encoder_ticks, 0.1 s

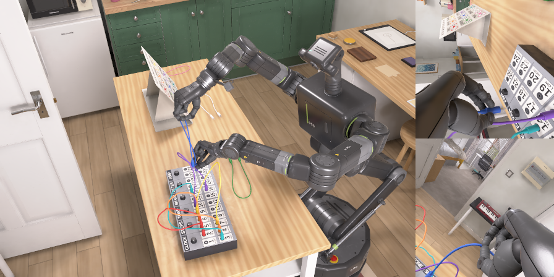R joints 143 12 -108 58 90 -67 49, 678 -64 405, 31 -1 -95, 95 -2 31, 0, tips 17 40 107, 19 51 108, 7 45 63, -10 43 56, -22 42 51. L joints 110 17 -94 77 106 -35 -66, 633 -90 162, 66 -22 -72, 29 96 -2, 4, tips 15 -35 124, 24 -54 125, 6 -54 125, -10 -43 56, -22 -42 51. Torso joints 176. Base. Camera 1099 955 1213, -35 -70 -63, -87 49 -6
3673,2181,820,2712,3068,1284,2609,0,17,40,107,19,51,108,7,45,63,-10,43,56,-22,42,51,3298,2244,979,2929,3258,1645,1300,4,15,-35,124,24,-54,125,6,-54,125,-10,-43,56,-22,-42,51,176,0,0,2048

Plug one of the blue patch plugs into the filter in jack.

3631,2171,813,2669,3041,1329,2594,0,21,61,92,24,32,92,7,45,63,-11,42,56,-21,42,51,3263,2199,990,2836,3269,1637,1242,0,16,-49,119,22,-47,123,6,-47,122,-11,-43,55,-22,-42,51,178,0,0,2048
